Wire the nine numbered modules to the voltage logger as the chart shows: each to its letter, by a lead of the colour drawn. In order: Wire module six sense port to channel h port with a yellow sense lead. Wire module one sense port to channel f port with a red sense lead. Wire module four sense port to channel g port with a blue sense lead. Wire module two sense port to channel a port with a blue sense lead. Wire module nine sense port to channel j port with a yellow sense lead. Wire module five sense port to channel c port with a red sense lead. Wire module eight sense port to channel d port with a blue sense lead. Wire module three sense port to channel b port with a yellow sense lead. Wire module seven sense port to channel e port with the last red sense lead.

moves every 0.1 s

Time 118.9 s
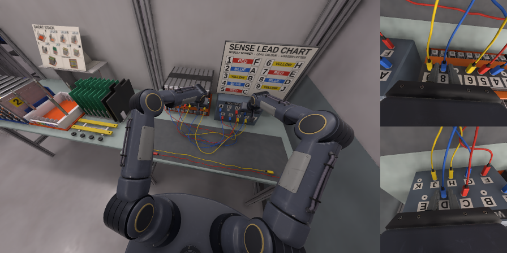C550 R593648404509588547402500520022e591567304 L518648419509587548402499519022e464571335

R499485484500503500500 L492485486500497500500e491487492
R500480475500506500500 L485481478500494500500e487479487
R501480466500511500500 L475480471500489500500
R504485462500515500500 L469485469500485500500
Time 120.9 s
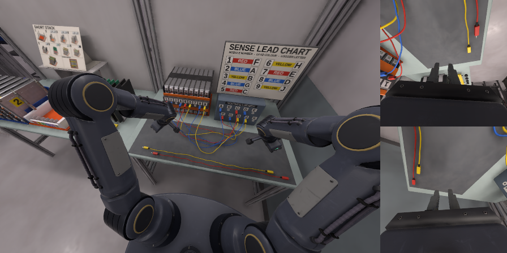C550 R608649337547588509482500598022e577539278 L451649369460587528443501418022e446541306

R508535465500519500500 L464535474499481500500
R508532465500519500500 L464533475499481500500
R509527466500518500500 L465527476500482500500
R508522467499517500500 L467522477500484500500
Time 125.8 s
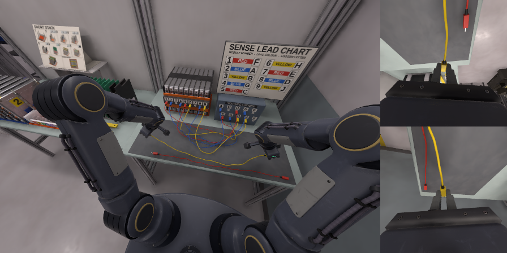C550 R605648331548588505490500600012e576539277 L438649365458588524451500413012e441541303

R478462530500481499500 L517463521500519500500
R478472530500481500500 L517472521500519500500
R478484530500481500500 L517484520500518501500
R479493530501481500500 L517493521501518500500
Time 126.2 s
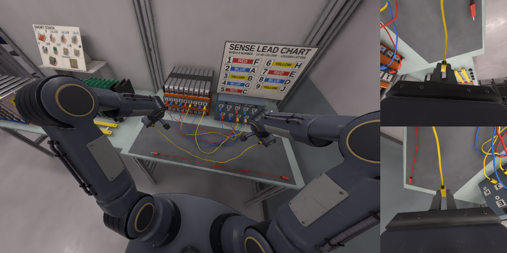C550 R595638344545588517463501593012e575537273 L446639374465587534430500429012e439539299

R478497530501481500500 L517497521501519500500
R478499529500481500500 L516499520500519500500
R479499529500481500500 L516499520500518500500
R478500529500481500500 L517500521500519500500
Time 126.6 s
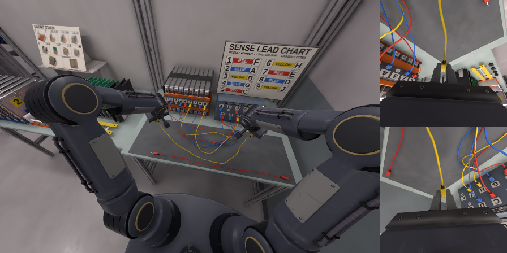C550 R587638356539588529440501580012e574539277 L452639383475587542414500450012e439540301

R479500529501481500500 L517499520501519500500
R479499529501481500500 L517499520501519500500
R478499529501481501500 L517499521501518500500
R479500530500482501500 L517500522500518499500
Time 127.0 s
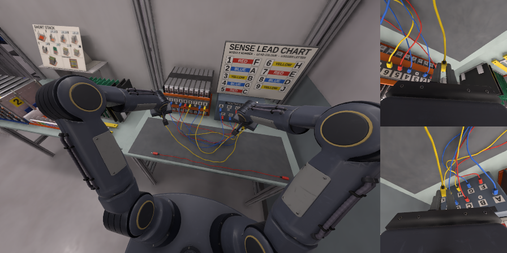C550 R577638369529588538421500561012e574541283 L459639392487587547403500474012e439543305

R480503533500482500500 L517502524500518500500
R481507539500481500500 L518506530500518500500
R481511545501481500500 L520512535500519500500
R483514547501481500500 L520514538500519500500
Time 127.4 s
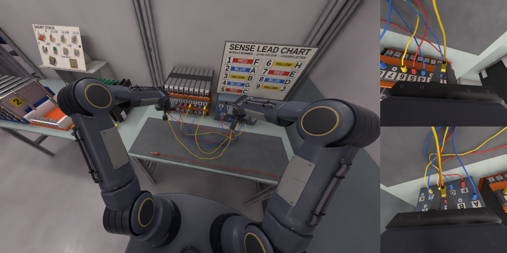C550 R569642386518588545407500538012e575548293 L467643405500588548400500501012e437550314

R483513545501482500500e510532533 L519513537501517500500e493532532
R488510535501486500500e509528526 L515510529501513500500e494528526
R492507525501490501500 L511507521501510500500e497522519
R496504514 L506503511
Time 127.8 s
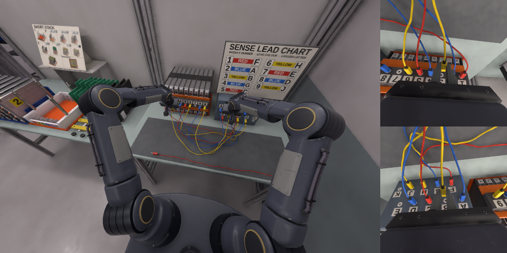C550 R565646399509587548402500520012e578559303 L473647417509587548402500518012e435561325

R499502506500498500500 L503502505500502500500
R500501501
hold
L500499499
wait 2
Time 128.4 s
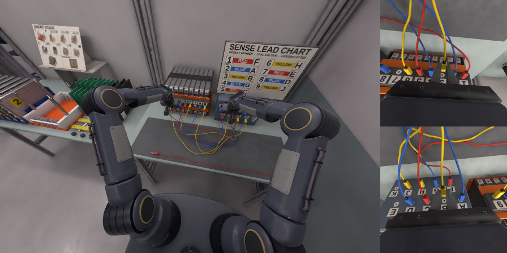C550 R564647401509588547402500519012e578561305 L473648418509587548402500519012e435562326

R502500507 L502501507
R504501513501501500500 L503502515
R505501514 L504502516
R503499510 L503500511
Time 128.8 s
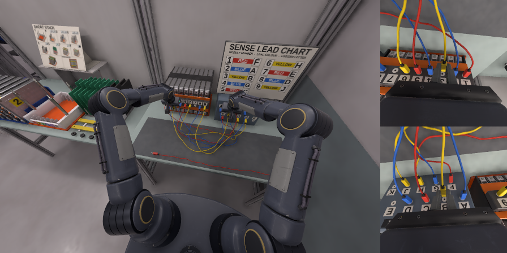C550 R566648405510587548402500520012e578564307 L474649422509588547402500519012e437566329

R502498508 L502498507
R502499508 L502498508
R502500509 L503500510
R503499511 L503499512501500500500
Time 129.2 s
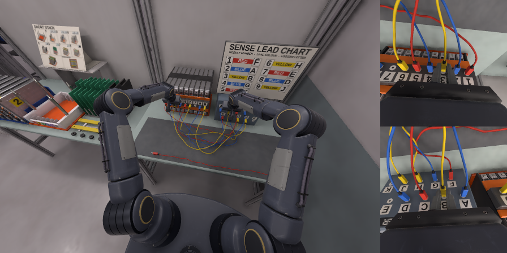C550 R566648409510587548402500520012e577567310 L475649426509588547402500519012e438569332

R503499513 L502499512
R503499513 L502499513
R503499511 L502499511
hold
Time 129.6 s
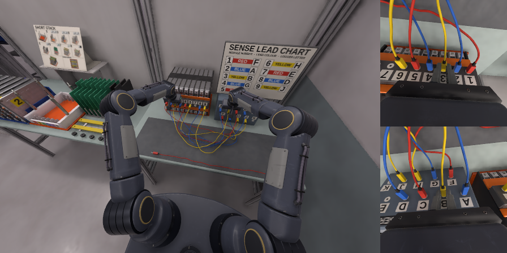C550 R567648412510588546402500520012e577570314 L475649430509588546402500519012e440572336

hold
R501499504 L501499504
R501500500 L500499500
R500499498 L500499499502500499500
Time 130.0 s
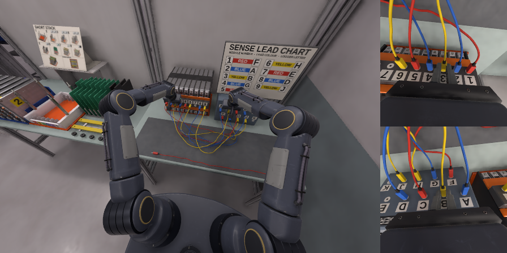C550 R567648411510588547402500520012e577569312 L475649429509588547402500519012e440571334

L500499498
hold
hold
R500499499500500500514 L500499499500500500514
R500499499500500500510 L500499499500500500510
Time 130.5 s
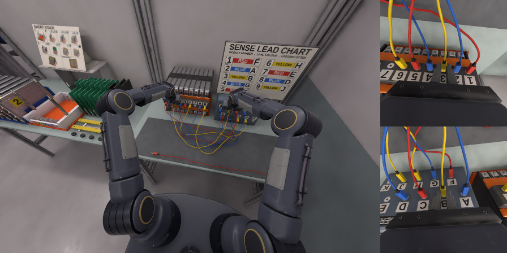C550 R567648410510587547402500520012e577568311 L475649428509587548402500519012e439570333

hold
hold
hold
hold
R500498498 L500498498
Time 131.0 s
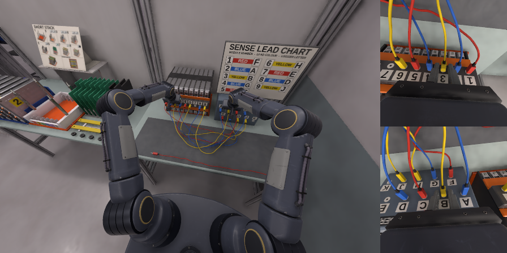C550 R567648410510587548402500520022e577568310 L475649428509587548402500519022e439570333

R500496496 L500496496
R500492492 L499492493
R502486483500502500500 L496485485500497500500
R506481474500506500500 L494480476500494500500
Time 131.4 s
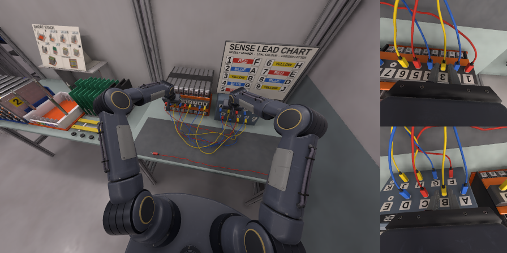C550 R567645407510587548402500521022e578564307 L474646425509587548402500518022e438566330

R512481464500510500500 L492480468500490500500
R518485458500514500500 L490485464500486500500
R522491458500516500500 L490492466500484500500
R525496460500517500500 L490497468500483500500
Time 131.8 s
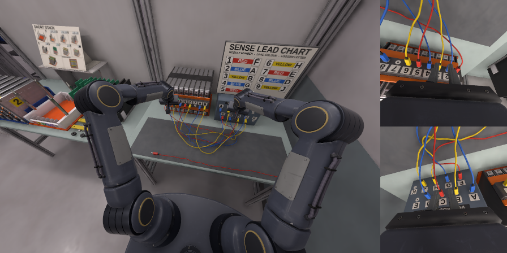C550 R573639392518587546407500538022e578552297 L471640412500587549400500500022e439554320

R526500461499518500500 L489499469500483500500
R526500461499518500500 L489499469500483500500e506485484
R525499462500517500500e502488481 L490499469500483500500e505488486
R525499462500517500500 L490499470499482500500
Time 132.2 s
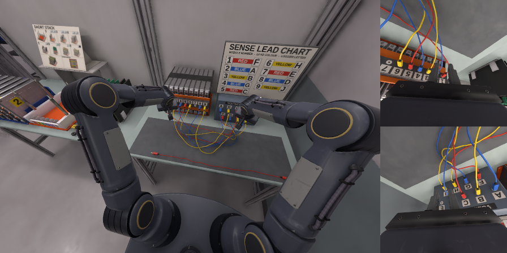C550 R584638377529587540420500559022e577545288 L466640400489587548403501476022e442547313

R525500462500518500500 L490500470499482500500
R525500462499518500500 L490500470500483500500
R525500462499517500500 L489500470500483500500
R525500462500517500500 L489499469500483500500
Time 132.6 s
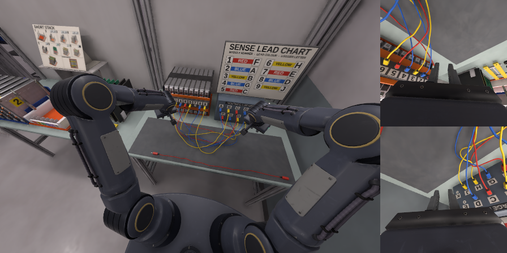C550 R594639362537587531437500578022e578541280 L462640388478587544412501453022e444543307

R525499462500517500500 L490499470499483500500
R525499461500517500500 L490500469499483500500
R525500462500517500500 L490500470500483500500
R525503462499517500500 L489502470500482500500
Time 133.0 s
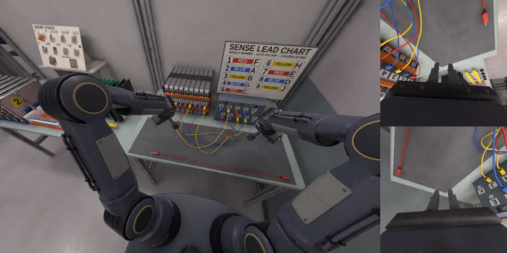C550 R605639346544587521457499590022e579538273 L458640376468587537426501433022e445540302

R525512462499518500500 L489509470500482500500
R525522462500518500500 L490518470499483500500
R525531462500517500500 L490528470499483500500
R525534463500517500500 L490533471500483500500
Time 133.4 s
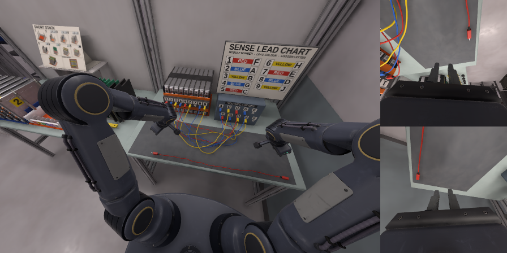C550 R615647331547588510481499598022e580538272 L454647364460588527445501417022e447539302

R525535463500517500500 L489535470500483500500
R525533462500517500500 L489533470500483500500
R524528462500517500500 L490528470500483500500
R523522465500516500500 L490523472500484500500
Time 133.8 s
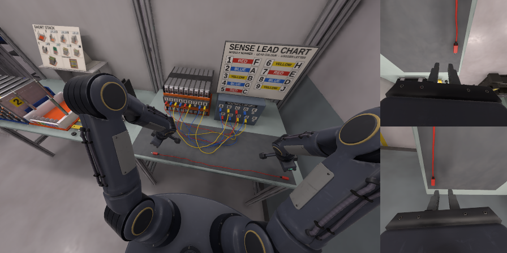C550 R626660316548588498506500600022e582542279 L449660352454587517467501406022e452542308

R518516471500513500500e510508509 L492517477500487500500
R513511479500509500500e509507506 L494512483500491500500e501505508
R506506489500505500500 L497507491500495499500
R502503496 L498504496
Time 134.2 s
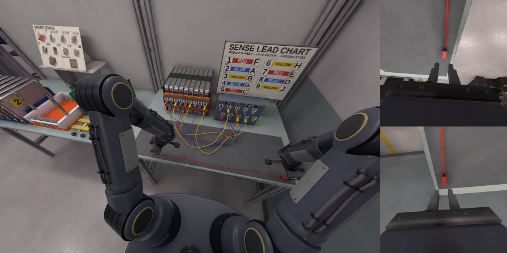C550 R632666307547588491520500598022e585545282 L447666345453587510480501402022e453544312

hold
hold
L500500499
hold
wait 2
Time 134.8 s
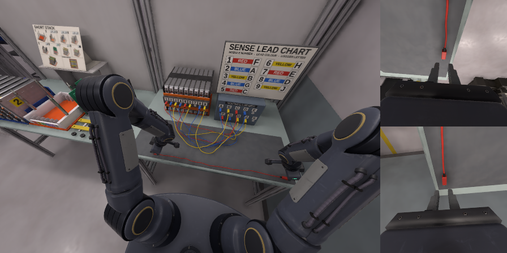C550 R632666307547588491520500598022e585545283 L447667345453588510481501402022e453545312

R500509501500503500500 L499509500499500501500
R500519502500505499500 L498518500
R500523502499504499500 L499522501
R500520501 L499520500
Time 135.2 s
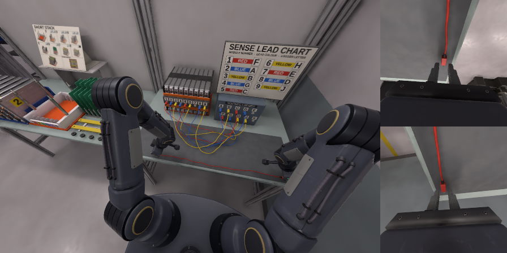C550 R632674308547587487525500597022e585550290 L447674345452587509481499402022e456549317

R500514499 L500515499
R499509499 L500509498
L499503499
hold
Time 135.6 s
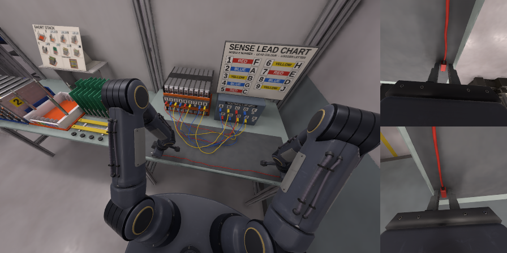C550 R632677308547587488525500597022e584553294 L447677345452587509481500402022e459551320

R500500499
R500500499500500500478 L500500499500501500478
hold
R500500499
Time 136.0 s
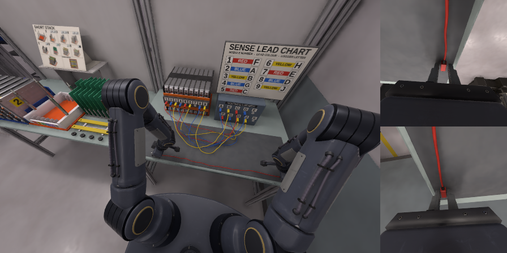C550 R632677308547587488525500597013e584553294 L447677345452587510480500402022e459551320

hold
hold
hold
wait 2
R500494499 L500494499
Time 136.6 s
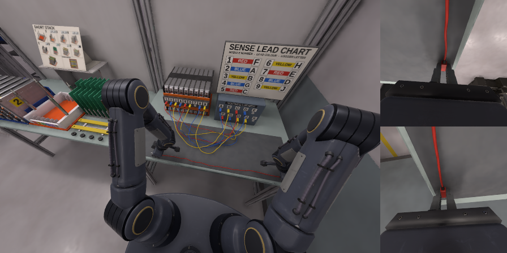C550 R632677308547587488525500597012e584553294 L447677345452587510480500402012e459551320

R499486500 L500486500
R497474504501497500500 L503474503500502500500
R495465509500494500500 L507466506500506500500
R492460516500489500500 L514461512500511500500
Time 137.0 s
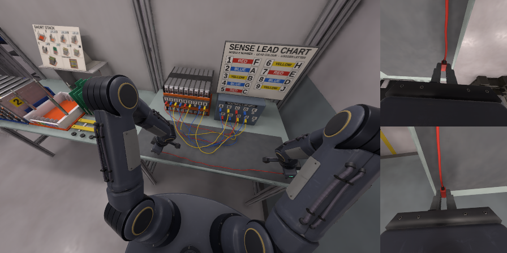C550 R631666311548587490519500598012e584547286 L449666347453587512474499403012e455546313

R490458524500484500500 L520458518500515500500
R488459528500482500500 L523458521500517500500
R488460529500481500500 L524460522500518500500
R487461530500481500500 L524461523500519500500
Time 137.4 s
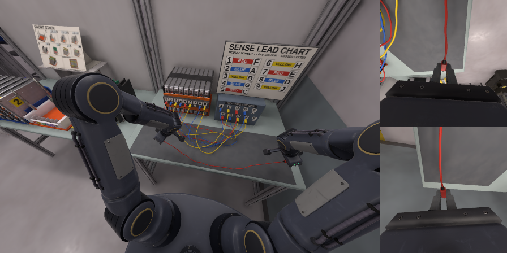C550 R626649323549587503493500600012e583539273 L458649356458588523451499413012e450540303

R487462531500480500500 L525463523501519500500
R487472530500481500500 L524473522501519500500
R487483530500481500500 L524484522500518500500
R487493530500481500500 L524493522500518500500
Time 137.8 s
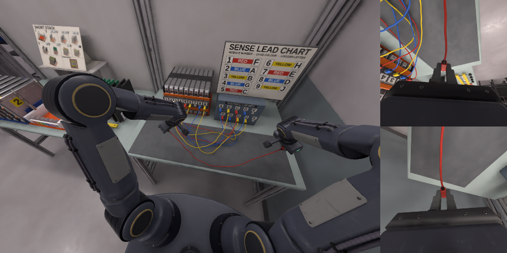C550 R620639335546587516467501594012e583537267 L469639366465588533430499428012e449538300

R487497530500480500500 L524497523500519500500
R487499530501480500500 L524500522500519500500
R488500529501481500500 L524500522500519500500
R488499529500481500500 L524500522501519500500
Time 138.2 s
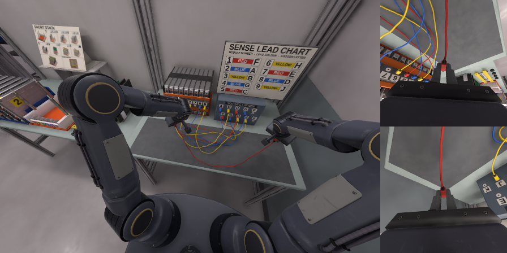C550 R615639348540587528442501581012e584539270 L479640375475588541413499450012e451540304

R487499529500481500500 L524499522501519499500
R487499529500481500500 L523499521500518499500
R487500529501480500500 L523499521500518500500e499510515
R488501531500480500500 L524501523500519500500
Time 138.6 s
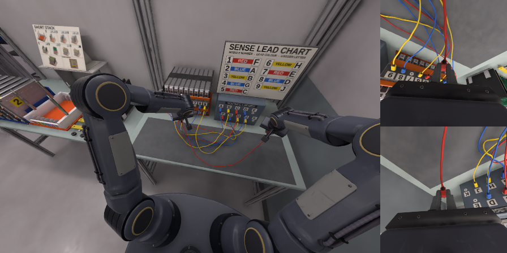C550 R610639360531587538421501562012e586541274 L489640384487588546403499474012e452543309

R489502534500480500500 L525503526500519499500
R489506539500481500500 L526507532500519499500
R490511544501481501500 L527511538501518500500
R491514547501481501500 L527513540501518500500
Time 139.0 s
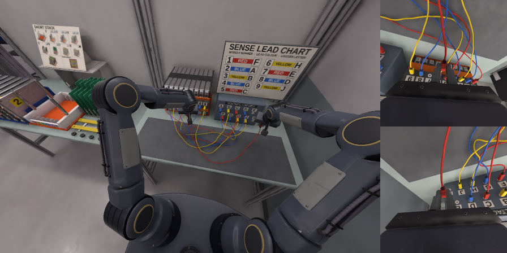C550 R606643377519588544408500538012e591548283 L499643399499588548400499501012e454550319

R493513545501482500500 L526513538500517500500
R494510536500485500500 L520511531500514499500
R495508526500489500500e512524518 L514508522501510499500
R497505514e508516511 L507504512501506500500
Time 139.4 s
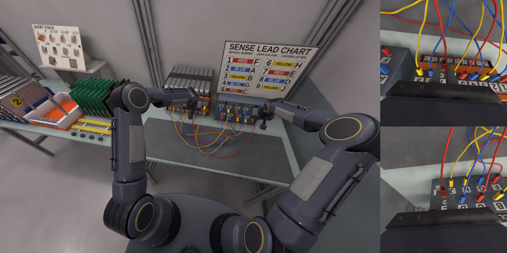C550 R604648391509588547402500520012e597559293 L507648410509588547402500519012e455561328

R499502506 L503502505
hold
R500499500 L500500499
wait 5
R498499499 L499499499
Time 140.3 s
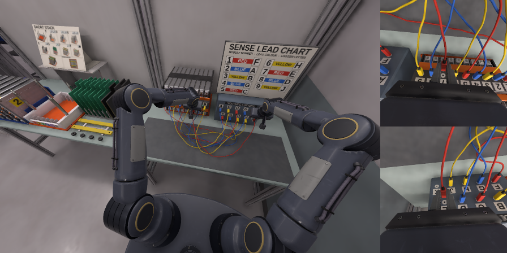C550 R604648392510588547402500520012e598561294 L508648411509588547402499520012e456563330

hold
hold
hold
R502499506501499499500 L500500508501500499500
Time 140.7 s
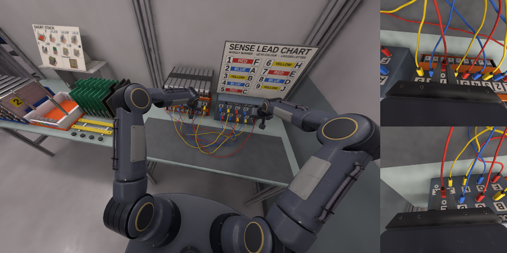C550 R604648392510588547402500520012e597561294 L508648411509588547402499520012e456563330

R504499513502499499500 L500501515
R503500514 L501502516
R502500511 L501500512
R501498509 L501498508
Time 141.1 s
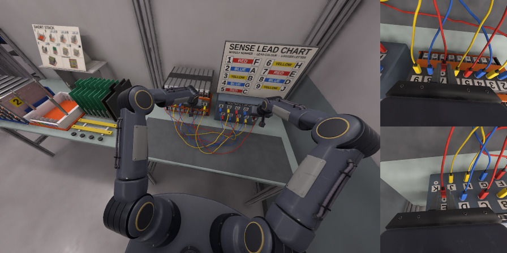C550 R605648397510587548402501519012e598565297 L508649417509587548402500520012e457567333

R501498509 L501498508
R501499509 L502499509
R501499511 L501499512
R501499513 L501500513501499500500
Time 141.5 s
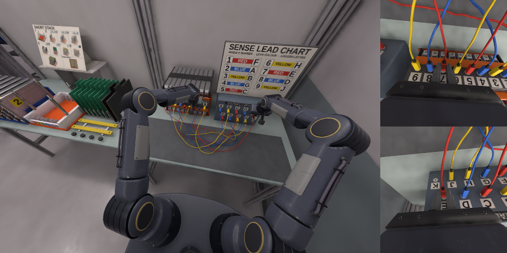C550 R606648402510587548402501519012e597568301 L509649421509588547402500520012e458570335

R501499513 L501500513
R501499511 L501500511
hold
hold
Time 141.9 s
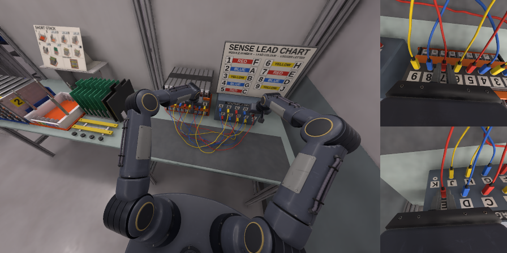C550 R606648404510588547402501519012e597570304 L510649424509588547402499519012e460572338

R499499503 L500500504
R499499500 L499500500
R498499498 L498500498
R498499498
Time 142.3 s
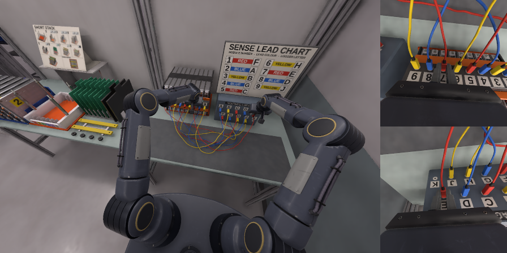C550 R606648403510587548402501519012e597569301 L509649422509587548402500519012e459570335

L498500498
hold
hold
R498499498500500500514 L498500498500500500514
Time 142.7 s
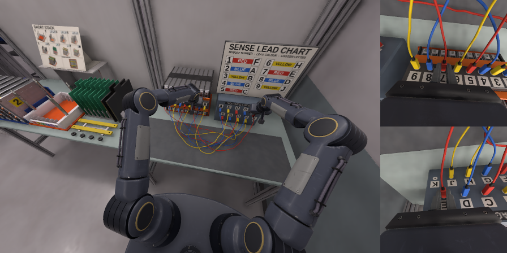C550 R606648402510587548402501519012e597568301 L509649422509587549402500519012e459569335

R498499498500500500510 L498500498499500500510
hold
L499499499
L500498499
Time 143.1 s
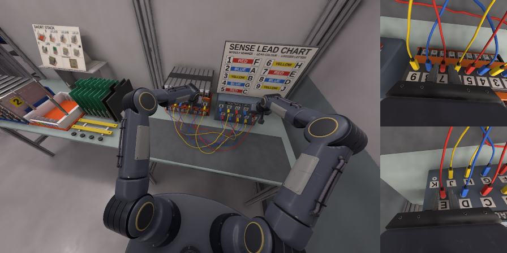C550 R606648402510587548402501519022e597568300 L509649421509587548402500519022e459570335

R500499499
R500499499
R499496496 L499495497
R498491492 L498491493
